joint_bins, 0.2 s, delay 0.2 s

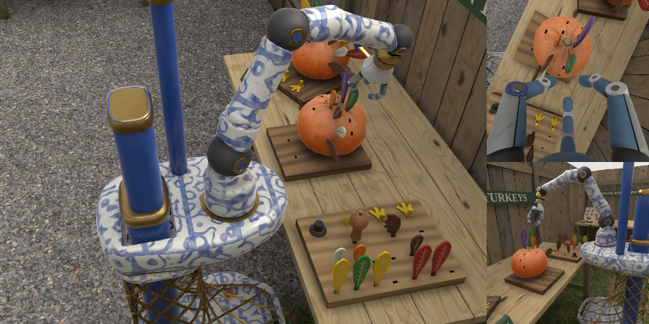R joints -22 22 -13 91 34 67 0, 514 217 343, -1 45 -89, 100 -3 -3, 40, tips 0 -28 147, 24 15 147, -24 14 146. Torso joints 516. Base. Camera -123 -958 1230, 16 72 -68, 98 -22 0

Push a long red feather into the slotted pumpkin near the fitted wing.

136 131 119 124 121 139 143 72 128 128 128 128 128 128 128 128 128 128 128 128 128
